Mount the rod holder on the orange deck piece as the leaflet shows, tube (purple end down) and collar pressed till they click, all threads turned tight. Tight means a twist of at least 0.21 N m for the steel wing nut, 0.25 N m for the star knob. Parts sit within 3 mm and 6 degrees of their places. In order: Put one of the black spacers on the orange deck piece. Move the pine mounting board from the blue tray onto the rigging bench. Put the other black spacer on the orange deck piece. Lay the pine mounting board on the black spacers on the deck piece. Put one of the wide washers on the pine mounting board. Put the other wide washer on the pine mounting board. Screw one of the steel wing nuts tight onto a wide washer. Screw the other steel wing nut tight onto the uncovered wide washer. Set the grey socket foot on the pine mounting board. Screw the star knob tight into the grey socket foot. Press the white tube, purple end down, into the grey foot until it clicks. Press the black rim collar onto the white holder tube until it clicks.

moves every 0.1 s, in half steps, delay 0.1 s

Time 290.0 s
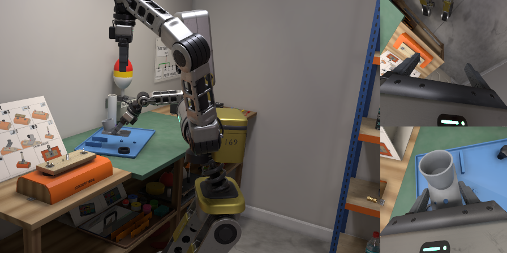C516 R415656729438579502503500600071e518605741 L453554568500600500511500401110e504534531

R471474403
R471472403500502503500
R471470403500504503500
R474472403500506500500
R477472403500508500500
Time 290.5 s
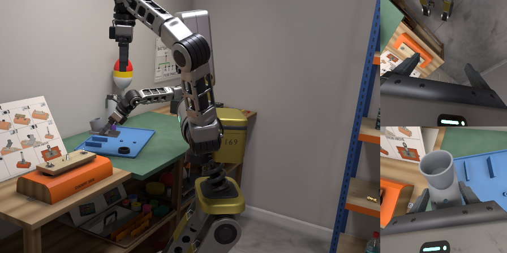C516 R407649702438578503505500600071e498603741 L453554568500600500511500401110e504534531

R478472402500510500500
R482472401499512498500e392476465 Le501500502
R487474400499514498500e391472455
R492476400499518498500e389468437
R497482399499520498500
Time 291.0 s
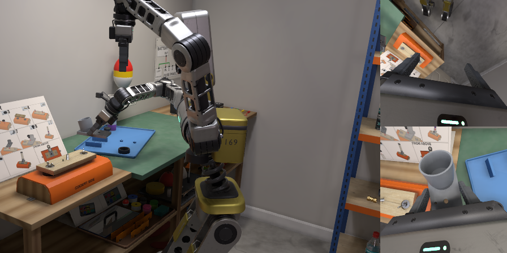C516 R402642678439579509515500599071e474598734 L453554568500600500511500401110e505534531

R501484401499520498500
R508490400500522497500
R512498404499524496500
R513502414497524497500
R509508434499520498500e456492422
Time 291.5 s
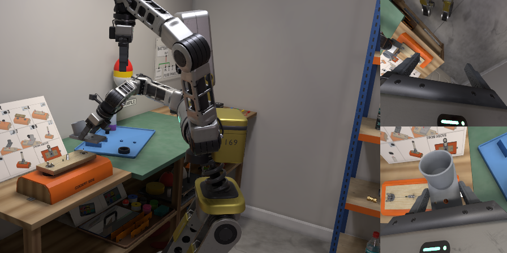C516 R403639648446581523538500593071e444592704 L453554568500600500511500401110e505534531

R503510455500514500500
R499504477
hold
hold
R501500502500500500500
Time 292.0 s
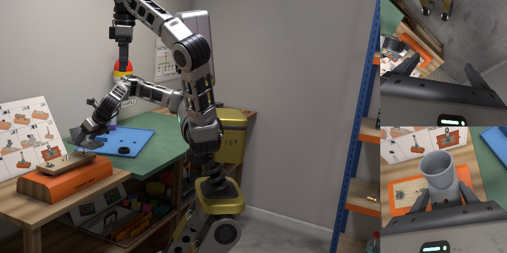C516 R404641640448581527546500589071e440592696 L453554568500600500511500401110e505534531

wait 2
R500498500
hold
R497498497
R478502484
R457506472500502500500
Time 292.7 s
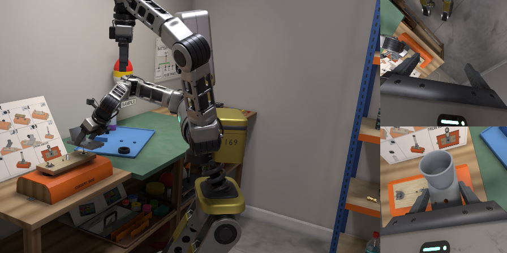C516 R402641638448581527546500589071e439592695 L453554568500600500511500401110e505534531

R441508464
R438506459498500501500
R446506465
R458506473
R474510483
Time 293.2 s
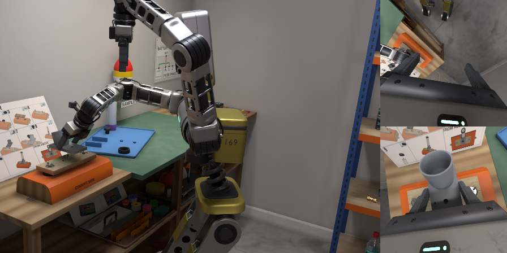C516 R387644629449581527547500588071e435594683 L453554568500600500511500401110e505534531

R488514492
R496510498
hold
hold
hold
R502502499
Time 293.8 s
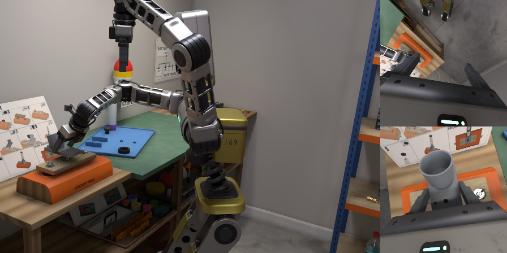C516 R385646628448581527547500588071e435596682 L453554568500600500511500401110e505534531

R502508499
R500510500
R500510500
R500510500
R500510500
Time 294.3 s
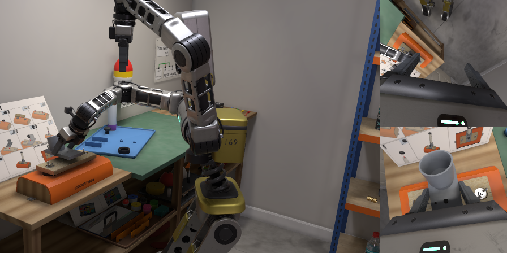C516 R385649628448581527547500588071e435597682 L453554568500600500511500401110e505534531

R500510500
R500510500
R500510500
R500510500
R500508500
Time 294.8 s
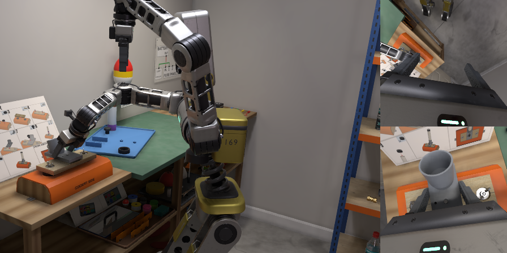C516 R385652628448581527547500588071e435598682 L453554568500600500511500401110e505534531

R500504500
R500504500
R500506500
hold
hold
R500500500500500500500
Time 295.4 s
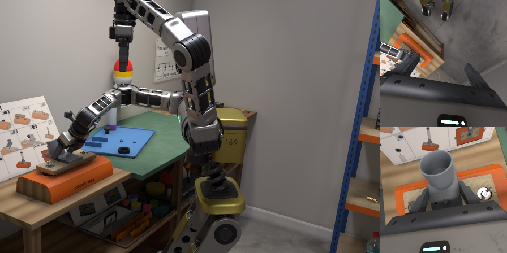C516 R385653628448581528547500588071e434599682 L453554568500600500511500401110e505534531

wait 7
R500500500500500500515
hold
hold
hold
R500496500
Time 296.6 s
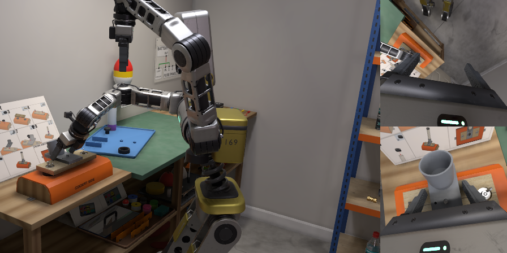C516 R385653628448581528547500588086e434599681 L453554568500600500511500401110e505534531

R500476500
R501456502499500498466
R513444502499498498500
R525442507500496500500
R544448523501492502500
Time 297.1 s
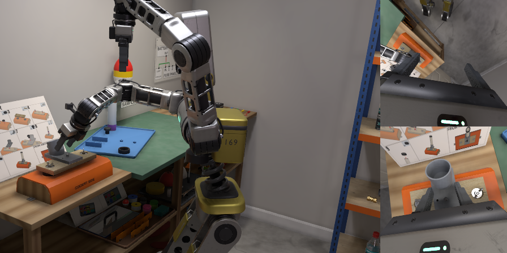C516 R388641629448581526545500589052e435593684 L453554568500600500511500401110e505534531

R557456543501488502500
R554466567500488500500
R544478587500490500500
R530490598500496500500
R519498606e560504593
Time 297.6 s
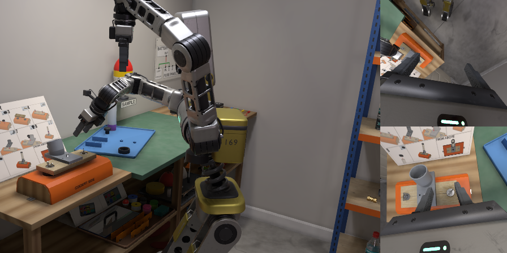C516 R401633648445581521537501593052e446591707 L453554568500600500511500401110e504534531

R510502608503506500500e564506585
R504504608503508500500e566514575
R499508608500510500500e569520570
R496510607500512500500e570520561
R496512607502514499500e565520550
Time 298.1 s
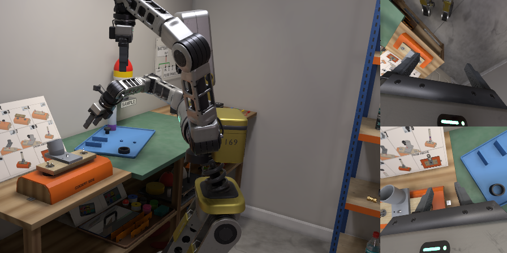C516 R402634675446580525543500590052e461594725 L453554568500600500511500401110e505534531

R493510607501516502500e561518539
R491512609501518502500e559516534
R491514609500518500500e556514528
R490514607500518500500
R492514606501520502500
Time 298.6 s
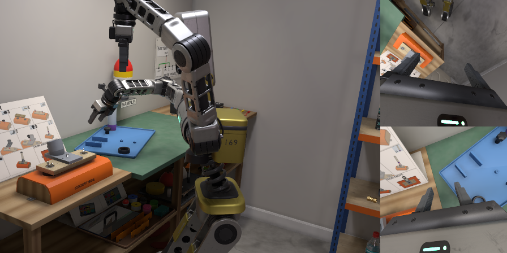C516 R400638705451580534556500583052e478598736 L453554568500600500511500401110e505534531

R493516607501522502500
R493516607500524500500
R492516606500524500500
R492518606503524500500
R494520606503526500500
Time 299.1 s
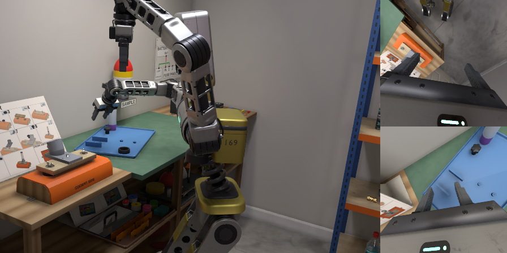C516 R398642735459580544573500569052e486601739 L453554568500600500511500401110e504534532

R497522606500528500500
R499522605501530502500
R499524605501530502500
R500528603501532502500e478498490
R502532599501532502500e470498487
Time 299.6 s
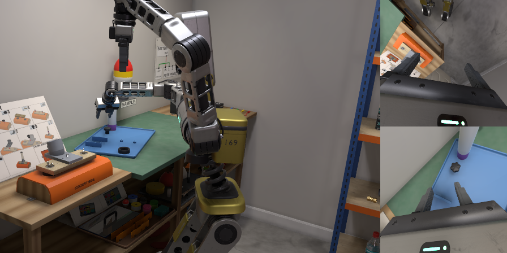C516 R397649765473580554589500546052e485602738 L453554568500600500511500401110e504534531

R506536588501532502500e464502486
R506540574500528500500e463508485
R504536550500520500500e465506488
R501532526501514502500
R498516510501508502500
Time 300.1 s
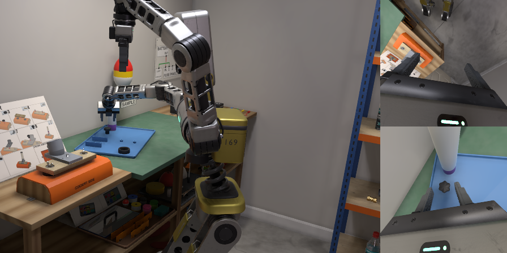C516 R399659785487579560598500521052e475603734 L453554568500600500511500401110e505534531

R500506503
hold
hold
hold
R497520503
R494538508
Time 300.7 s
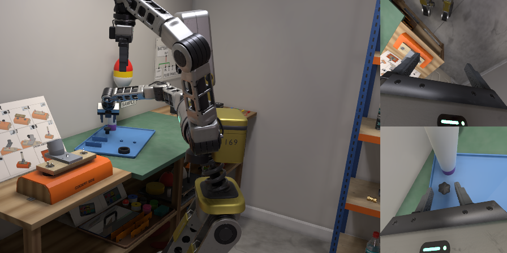C516 R399662786488579560598500520052e473604734 L453554568500600500511500401110e505534531

R494546511
R495546507500498500500
R498536504
R498524504
R500512503
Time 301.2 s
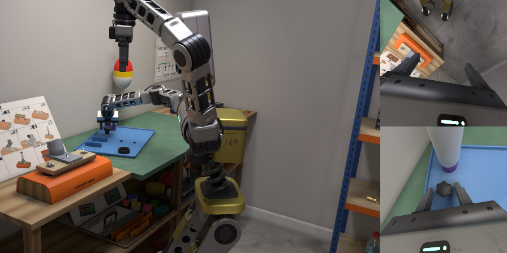C516 R398672788488579560598500521052e470608731 L453554568500600500511500401110e505534531

hold
hold
R500498500500500500460
R500500500500500500460
R500500500500500500460
R500500500500500500490
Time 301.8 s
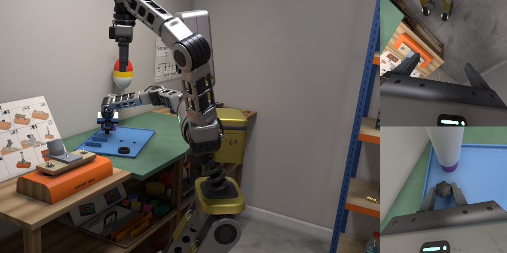C516 R398673788487579560598500521038e469608731 L453554568500600500511500401110e505534531

R500500500500500500490
R500500500500500500490
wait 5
R500478500
R499458496500498500500
R500456479500490500500
R501464459502482499500
R501466435502476499500
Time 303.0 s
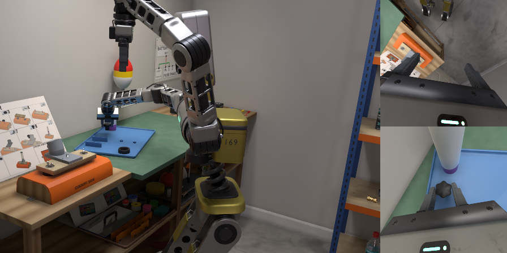C516 R398665785484579559597500526038e475605734 L453554568500600500511500401110e505534531

R500464415500472500500
R502464405500470500500
R502466402500470500500
R499468402500470500500
R498466401500470500500
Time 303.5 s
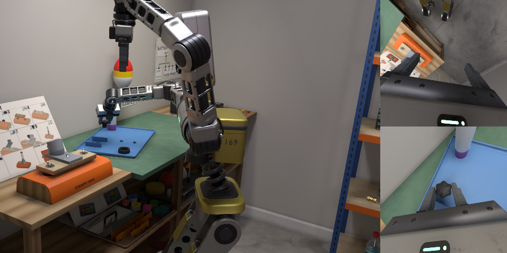C516 R398656763470578555587499549038e486603738 L453554568500600500511500401110e504534531

R498468401500472500500
R498468401500472500500
R498468401497470500500
R498470398497470500500
R498470398500472500500
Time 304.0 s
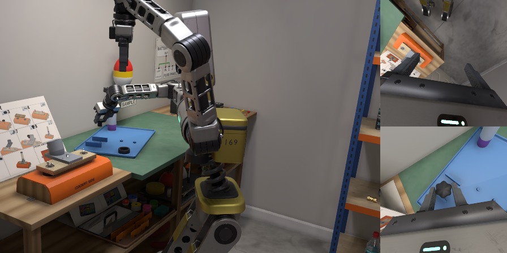C516 R398646733455578543569500573038e488602739 L453554568500600500511500401110e504534531

R500470399500472500500
R501474398500472500500e474486491 Le500500500
R501476398499474498500
R501478398499476498500
R503482397499476498500
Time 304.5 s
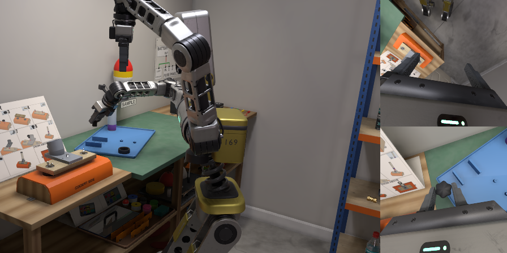C516 R398638705445578530548500588038e480599736 L453554568500600500511500401110e505534531

R504484395500476500500
R507488396500478500500
R507492396500478500500e446478465
R505494397499480498500e443476459
R507496396499480498500
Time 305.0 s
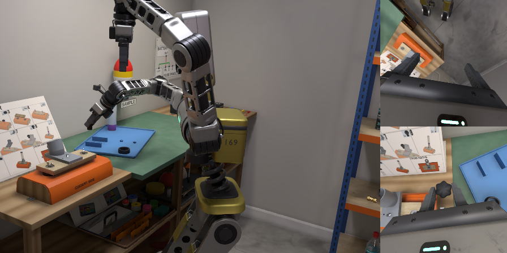C516 R399635676440578518527499596038e465595728 L453554568500600500511500401110e504535532

R508500397499482498500
R508504397499482498500
R508506397500484500500
R508510397500484500500
R508514397497484500500e449496430
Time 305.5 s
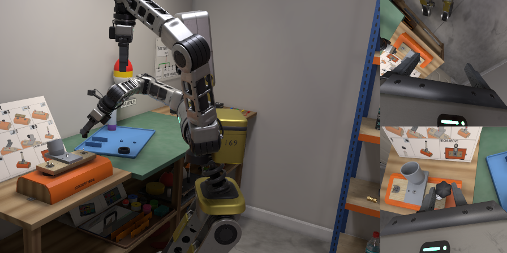C516 R401635647439579507511499599038e448593711 L453554568500600500511500401110e504535532

R506516407497484500500e459496435
R503516418500486500500
R497516439500488500500
R493512461500488500500
R495508483
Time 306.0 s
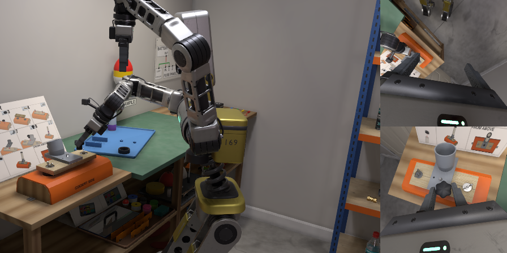C516 R401640625439579499498500600038e440593697 L453554568500600500511500401110e505534531

R499502496
hold
hold
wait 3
R479500503
R457500503
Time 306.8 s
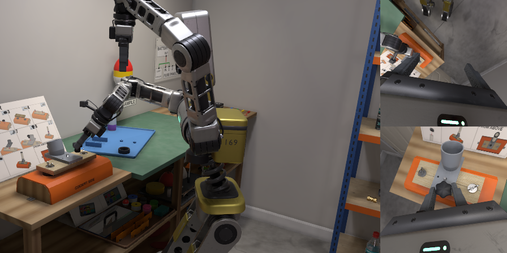C516 R401640624439579498496500600038e440594697 L453554568500600500511500401110e505534531

R454500503
R464502502
R479508503498498501500
R489514502
R496512501
